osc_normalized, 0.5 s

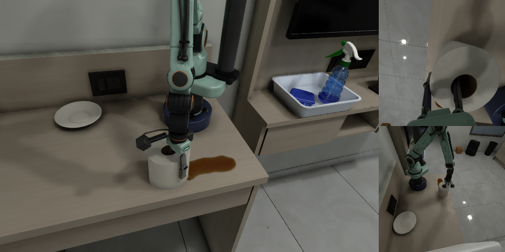R 263 111 58, 1 0 -100, -34 -94 0, 29. Camera 638 315 546, -70 -33 -63, -47 88 6

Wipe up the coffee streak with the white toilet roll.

[-0.144, 0.148, -0.001, 0.000, 0.000, 0.000, 0.55]
